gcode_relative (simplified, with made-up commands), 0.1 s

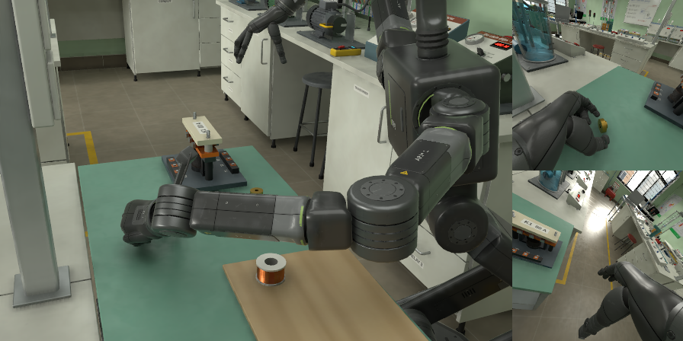R 415 -286 219, 0 0 -100, 100 0 0, 96, tips 15 -12 123, 21 106 124, 4 106 125, -13 107 122, -28 104 102. L 608 248 23, -19 -68 -71, -96 27 0, 24, tips 16 -20 124, 15 -74 125, 6 -44 74, -10 -40 66, -22 -39 59. Base. Camera 436 1139 556, -1 -91 -42, -100 0 2

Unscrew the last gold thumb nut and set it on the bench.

T2 G91 G1 X0.0 Y-1.4 Z-1.4 A0.0 B0.0 C0.0 S24.2
